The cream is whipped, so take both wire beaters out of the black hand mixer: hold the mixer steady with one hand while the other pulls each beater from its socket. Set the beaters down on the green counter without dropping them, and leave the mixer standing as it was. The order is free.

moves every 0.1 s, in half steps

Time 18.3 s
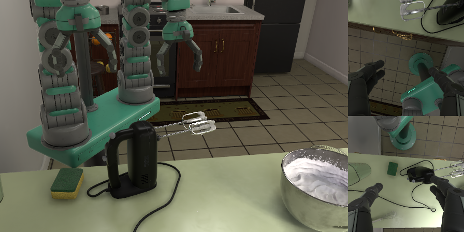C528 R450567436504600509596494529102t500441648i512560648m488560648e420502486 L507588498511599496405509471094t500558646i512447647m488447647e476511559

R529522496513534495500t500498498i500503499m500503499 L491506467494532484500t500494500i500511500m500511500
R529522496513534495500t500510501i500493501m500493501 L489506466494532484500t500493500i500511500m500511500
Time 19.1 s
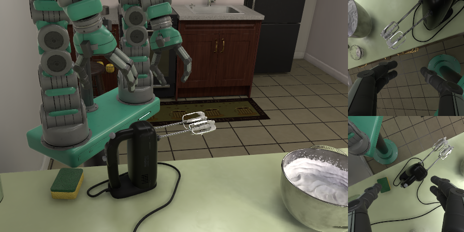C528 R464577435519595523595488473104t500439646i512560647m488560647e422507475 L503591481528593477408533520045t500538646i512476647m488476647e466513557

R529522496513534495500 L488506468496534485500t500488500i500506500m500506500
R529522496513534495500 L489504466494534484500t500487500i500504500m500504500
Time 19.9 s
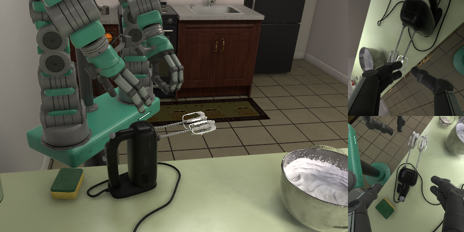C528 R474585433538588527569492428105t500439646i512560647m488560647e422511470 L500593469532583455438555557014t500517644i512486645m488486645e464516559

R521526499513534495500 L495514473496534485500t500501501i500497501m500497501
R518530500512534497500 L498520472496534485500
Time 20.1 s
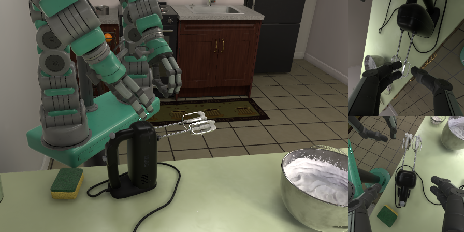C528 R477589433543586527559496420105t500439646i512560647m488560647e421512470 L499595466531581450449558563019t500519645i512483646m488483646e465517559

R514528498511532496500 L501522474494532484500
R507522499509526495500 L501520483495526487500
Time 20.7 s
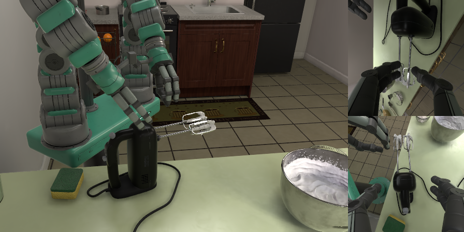C528 R478593433549584524544500410105t500439646i512560647m488560647e420514471 L499598462528576442467565569021t500520645i512482646m488482646e469519559

hold
hold
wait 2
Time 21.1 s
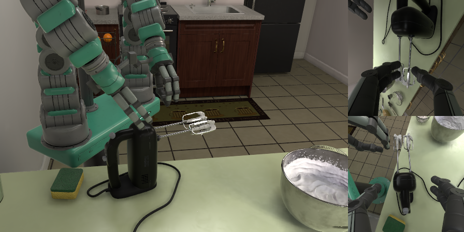C528 R478593433549584524544500410105t500439646i512560647m488560647e420514471 L499598462528576442466564569021t500520645i512482646m488482646e469519559

R501514503 L502512496
R501530507 L503524493
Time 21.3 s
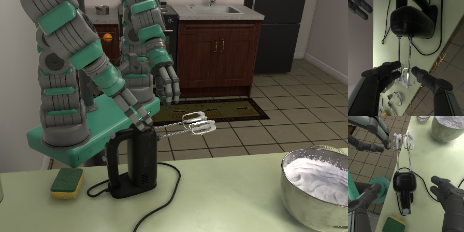C528 R478594433549584524544500410105t500439646i512560647m488560647e420515471 L499599462528576442466565569021t500520645i512482646m488482646e469520559

R504552511 L505534489
R507572514t500505500i500497500m500497500e512524493 L506536487
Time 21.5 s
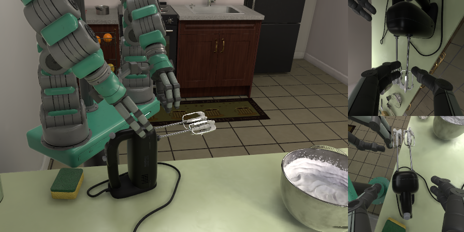C528 R479602435549584524544500410104t500439646i512560647m488560647e420516471 L500604460528577442466564569021t500520645i512482646m488482646e469521556

R507578512500498500500t500507500i500495500m500495500e515526487 L504530486
R506570507i500495500m500495500 L504522486
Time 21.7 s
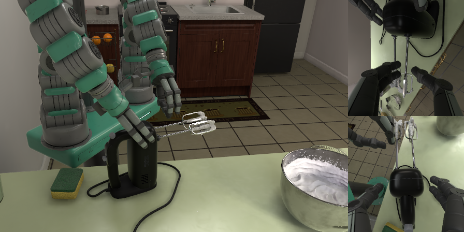C528 R480610436549584524545500410096t500444646i512557647m488557647e422519469 L501607459528576442466564569021t500520645i512482646m488482646e469523554

R505552504i500495500m500495500 L505518489
R502532501t500501500i500496500m500496500 L504514491
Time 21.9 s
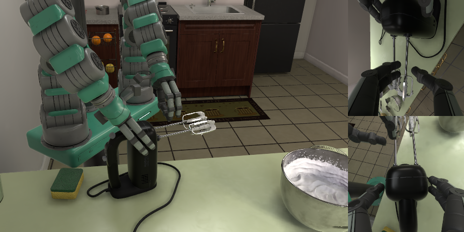C528 R480614436549584524544500410093t500445646i512555646m488555646e422522467 L501608458528576442466564569021t500520645i512482646m488482646e469524552

R499516502 L503508495
Ri500499500m500499500
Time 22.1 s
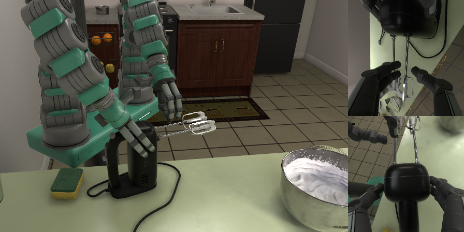C528 R480616436549584524545500410090t500445646i512553646m488553646e422522466 L501609457528576442466564569021t500520645i512482646m488482646e470524551

Rt500503500i500496500m500496500
Rt500501500i500497500m500497500
Rt500504500i500495500m500495500
Rt500504500i500495500m500495500
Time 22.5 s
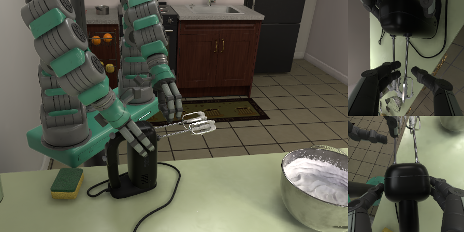C528 R480616436549584524544500410086t500447646i512550646m488550646e422522466 L501609457528576442466564569021t500520645i512482646m488482646e470524551

Ri500495500m500495500
Rt500503500i500495500m500499500
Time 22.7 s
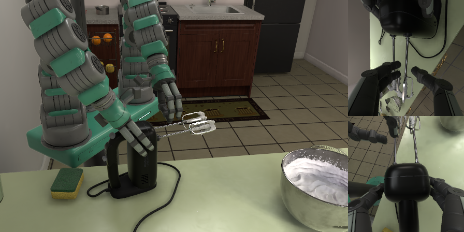C528 R480616436549584524544500410081t500449646i512547646m488548646e422522466 L501609457528576442466564569021t500520645i512482646m488482646e470524551

Rt500503500i500499500
Rt500503500i500501500
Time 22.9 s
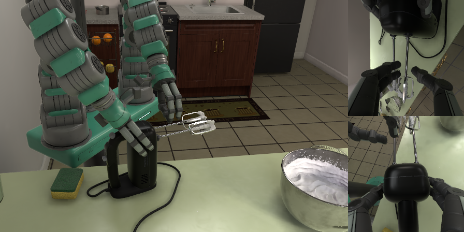C528 R480616436549584524544500410078t500452646i512547646m488548646e422522466 L501609457528576442466564569021t500520645i512482646m488482646e470524551

Rt500503500
Rt500503500
Rt500503500
Rt500504500i500495500m500495500
Rt500514499i500487500m500487500
Rt500525496i500479498m500478498
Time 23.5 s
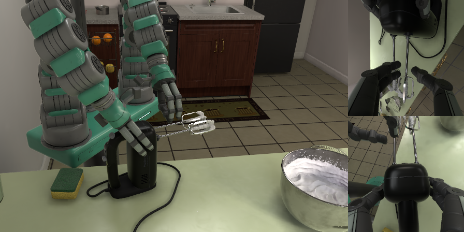C528 R480616436549584524544500410073t500455646i512545647m488546646e422522466 L501609457528576442466564569021t500520645i512482646m488482646e470524551

Rt500528495i500478498m500477498
Rt500530494i500477497m500475497
Ri500477497
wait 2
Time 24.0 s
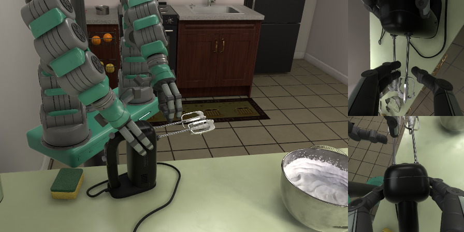C528 R480616436549584524544500410072t500455645i512544647m488545646e422522466 L501609457528576442466564569021t500520645i512482646m488482646e470524551

L504508497500498500500
L507514494
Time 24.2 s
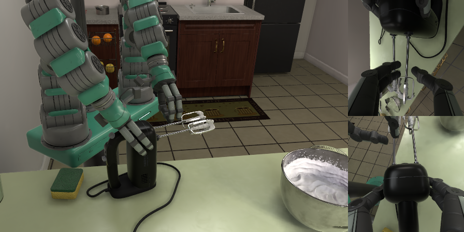C528 R480616436549584524544500410072t500455645i512544647m488545646e422522466 L502610457529576442466564568021t500520645i512482646m488482646e469525550

L508518493
L506516492
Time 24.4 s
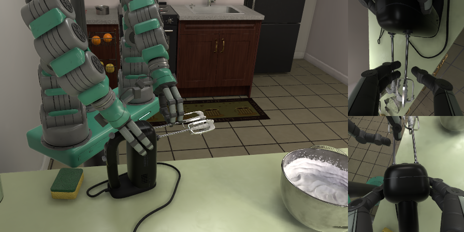C528 R480616436549584524544500410072t500455645i512544647m488545646e422522466 L503612456529577442466564569021t500520645i512482646m488482646e470526549

L504510495
L501502498
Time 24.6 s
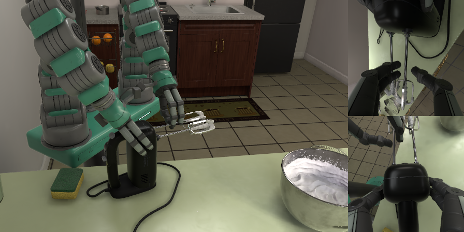C528 R480616436549584524544500410072t500455645i512544647m488545646e422522466 L503613455529577442466564568021t500520645i512482646m488482646e470526548

hold
Lt500498500i500502500m500502500
Lt500496500i500504500m500504500
Lt500496500
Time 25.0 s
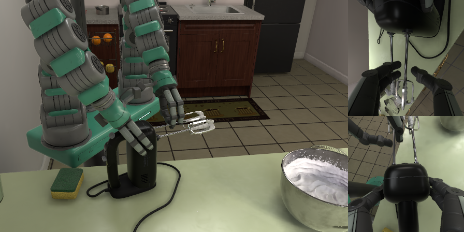C528 R480616436549584524544500410072t500455645i512544647m488545646e422522466 L503613455529576442466564568018t500518645i512483646m488483646e470526548

Lt500496500i500504500m500504500
Lt500496500i500504500m500504500
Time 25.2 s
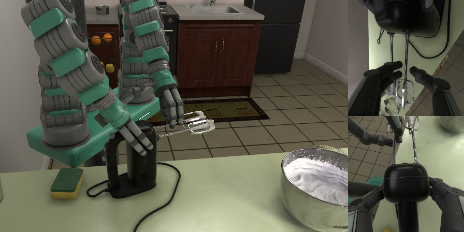C528 R480616436549584524544500410072t500455645i512544647m488545646e422522466 L503613455529576442466564568013t500516645i512485646m488485646e470526548

Lt500496500i500504500m500504500
Lt500496500i500504500m500504500
